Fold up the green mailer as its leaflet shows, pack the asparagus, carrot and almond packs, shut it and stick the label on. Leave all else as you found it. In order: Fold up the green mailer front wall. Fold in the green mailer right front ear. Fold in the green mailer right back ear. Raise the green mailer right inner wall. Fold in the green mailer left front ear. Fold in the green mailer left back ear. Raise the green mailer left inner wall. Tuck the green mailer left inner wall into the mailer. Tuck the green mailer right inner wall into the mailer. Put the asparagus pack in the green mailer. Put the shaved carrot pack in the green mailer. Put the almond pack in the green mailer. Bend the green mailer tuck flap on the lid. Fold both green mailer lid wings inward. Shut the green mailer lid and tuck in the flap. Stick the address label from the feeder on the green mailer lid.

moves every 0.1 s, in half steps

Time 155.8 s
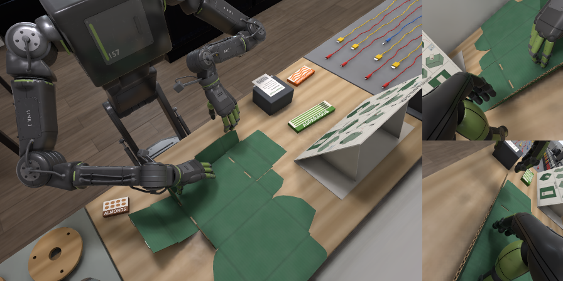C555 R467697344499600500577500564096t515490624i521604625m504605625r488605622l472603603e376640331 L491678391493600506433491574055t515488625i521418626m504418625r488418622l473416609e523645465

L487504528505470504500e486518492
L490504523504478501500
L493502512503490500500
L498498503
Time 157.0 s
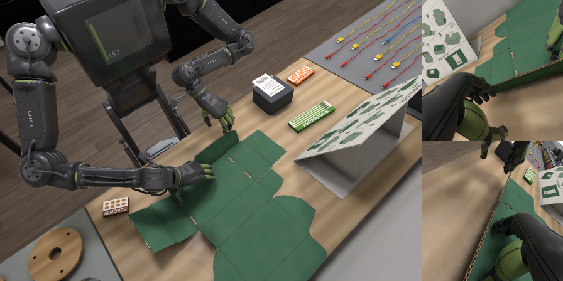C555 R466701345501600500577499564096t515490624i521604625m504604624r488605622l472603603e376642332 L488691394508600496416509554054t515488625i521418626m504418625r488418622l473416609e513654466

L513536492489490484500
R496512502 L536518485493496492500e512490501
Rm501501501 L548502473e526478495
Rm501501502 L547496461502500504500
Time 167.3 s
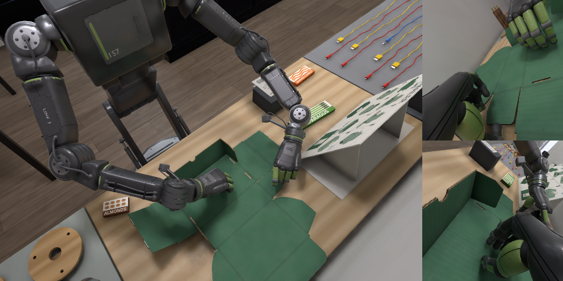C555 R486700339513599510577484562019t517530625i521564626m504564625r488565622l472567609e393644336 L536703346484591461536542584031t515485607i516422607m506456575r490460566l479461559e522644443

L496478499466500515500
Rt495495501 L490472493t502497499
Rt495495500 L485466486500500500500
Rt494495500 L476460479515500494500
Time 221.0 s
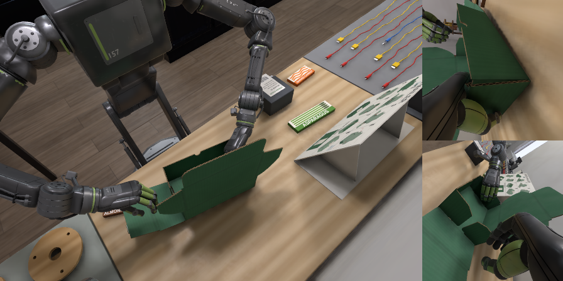C555 R440668312535592481581481556020t515529625i521565626m504564625r487565622l473567609e336615329 L509698356533574441583507555005t515461623i520442624m504441625r487439621l473441609e530635464

L494498511499488502500
R498498503 L496498509l500502500
hold
hold
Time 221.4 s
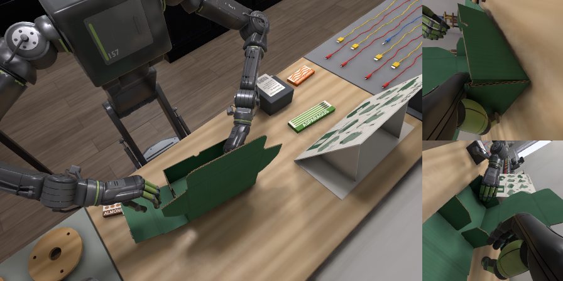C555 R441667313535591478580482557020t515529625i521565626m504564625r487565622l473567609e336615329 L509698358536574443580507559005t515461623i521442625m504441624r487439621l473440610e527639468

hold
hold
L499496502
R499500502
L499496504
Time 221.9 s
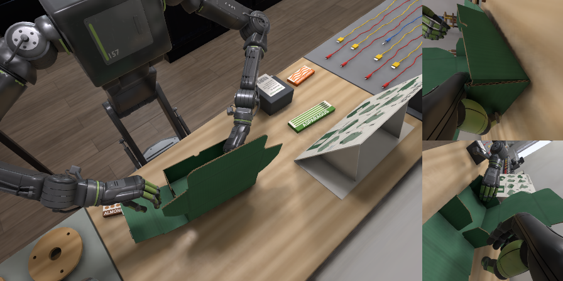C555 R441668313535591479580482557020t515529625i521565626m504564625r487565622l473567609e336615329 L509698358536574443580507559005t515461623i521442625m504441624r487439621l473441610e527639468

hold
hold
hold
R509506512493502502500 Lt500491497i500505498m500502499
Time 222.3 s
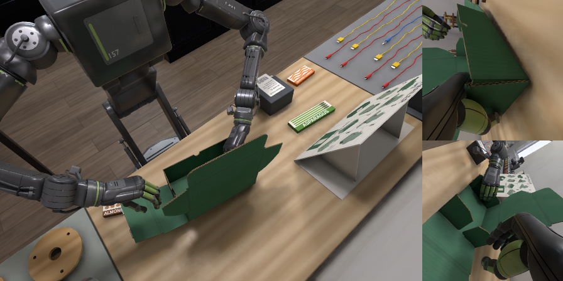C555 R442668313535591478581483557020t515529625i521565626m504564625r487565622l473567609e336615329 L509698358536574443580507559005t515461623i521442625m504441624r487439621l473441610e528639468

R520514520484504501500 Lt500499500i500501500m500501500r500501500l500501500
R528516526478506499500 Lt500502500i500498500m500498500r500498500l500498500
R531518531476506499500 L499498502t500503500i500496500m500496500r500496500l500497500
R533520533474506501500 L500496497495504506500
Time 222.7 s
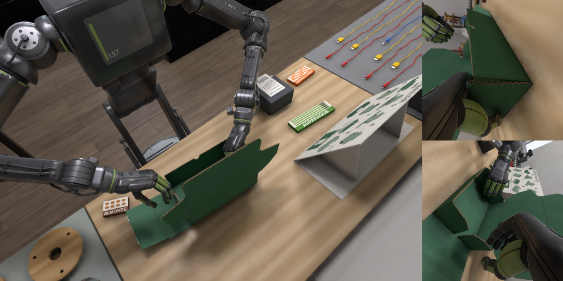C555 R448672319534586462583492555020t515529625i521565626m504564625r487565622l473567609e339617328 L508698358535574442581508559014t515467624i521439625m504438624r487437621l473438610e528639468

R533520530474508501500 L504494495492506511500t500499499r500499500l500498500
R526516522480506500500 L505494494492506511500r500501500
R518510516486504499500 L505496496493504510500t500496499
R515508514487504500500 L502496494494502508500
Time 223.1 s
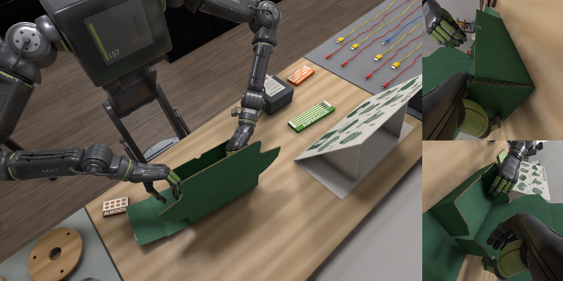C555 R453676322531580449585500552020t515529625i521565626m504564625r487565622l473567609e344625329 L510698356527573437581518555017t514469624i521438625m504436625r487436621l473436610e535628462

R514508515487504500500 L504494498494502508500t501494498
R515510516486504499500 L508494499494502508500e520440447
R518510516486504499500 L511496498494504511500t501493498
R512506511490502500500 L506498499t501492498r500502499l499501499
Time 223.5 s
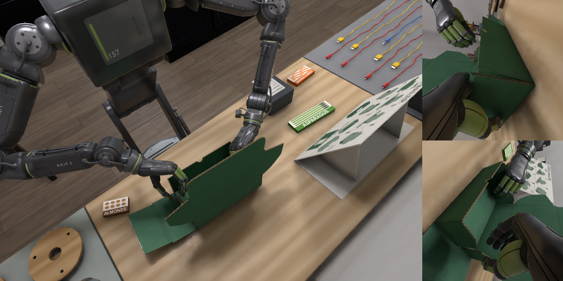C555 R457678325530575441587505549020t515529625i521565626m504564625r487565622l473567609e348632331 L512697355521571433581526552016t515469624i521438625m504436624r487436621l474436610e539615451

hold
Lt501491498l499502499
R498498503 Ll499502500
Lt501491497i500501500r500502500
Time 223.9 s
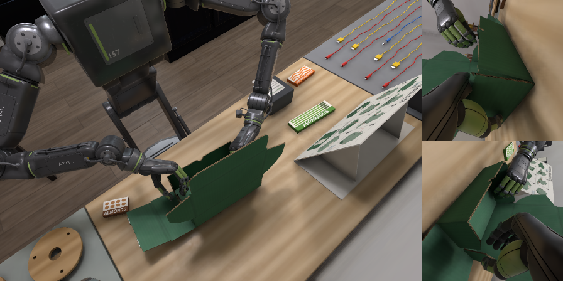C555 R457678325530574440587505549020t515529625i521565626m504564625r487565622l473567609e349633331 L512697355520572433581526552015t515467624i521438625m504436624r487436621l473436609e539614450

L497496500499500502500t501491497l499502500
hold
hold
L498498503t501491498
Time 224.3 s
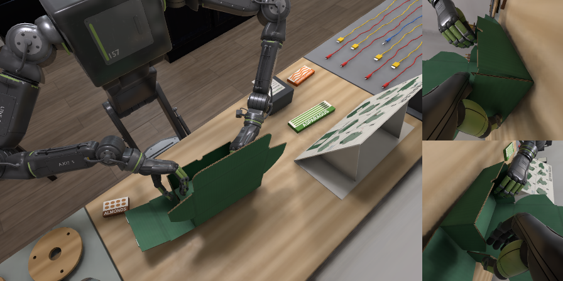C555 R457678325530574440587505549020t515529625i521565626m504564625r487565622l473567609e349633331 L512697355520572433581526552014t515466623i521438625m504436624r487437621l472436609e539614450

Li499502500l500502500
hold
Lr501502499
Lt500492497i500502499m500502500
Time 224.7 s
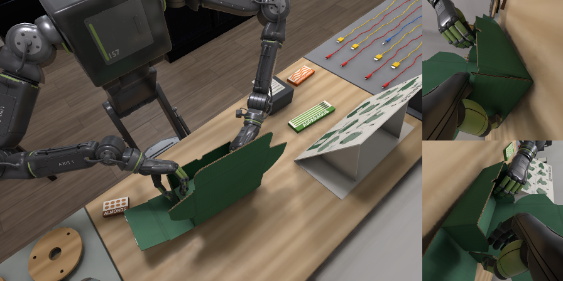C555 R457678325530574440587505549020t515529625i521565626m504564625r487565622l473567609e349633331 L512697355520572433581526552012t515465624i520439625m504436624r488437621l473437610e539614450

R500500500
R508512493497500498500 L501498498l500501500
R517526488494500495500 L502500497
R517542488489500494500 L504502495
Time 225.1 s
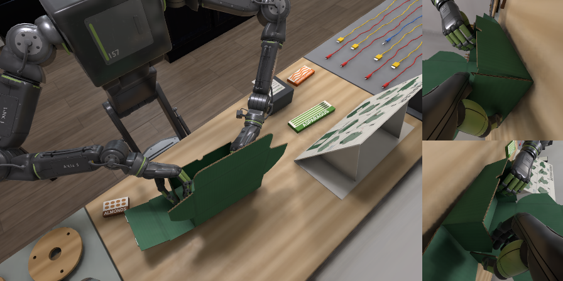C555 R460682323531572437587505549020t515529625i521565626m504564625r487565622l473567609e350635332 L512697355520572433581526552011t515465623i520439625m504438625r488437621l473437610e539614449

R512552491488500493500 L505502496i501500500r499501500
R505554494488500493500 L505502496t500493498m500501500
R504550495489500494500 L504504498
R505540494494500495500 L502502497l499501500
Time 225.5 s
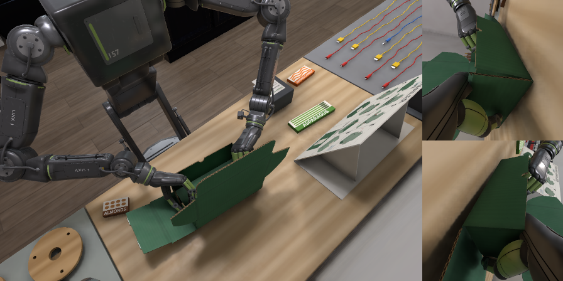C555 R462694321534565432587505549020t515529625i521565626m504564625r487565622l473567609e351643338 L513698354520572434581526552012t515466624i521439625m504438625r487437621l473436610e539614448

R507530488498500499500
R510520483502500501500 Lm500502499
R515512476503500502500 Li499500500
R517508475506500502500 L500502503496502499500r501502499
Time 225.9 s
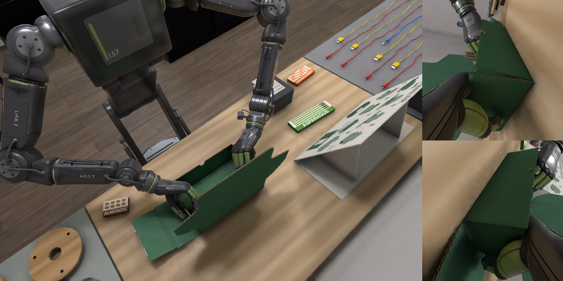C555 R464698317533566433587505549020t515529625i521565626m504564625r487565622l473567609e355644337 L514698353521573435581525553015t516469624i521439625m504438625r487437621l472437610e539614447

R517506475 Lt499489496
R510502483502500501500 Lt499488496
R502500494 Lt498487496r500501499
Lt498486496l500501499
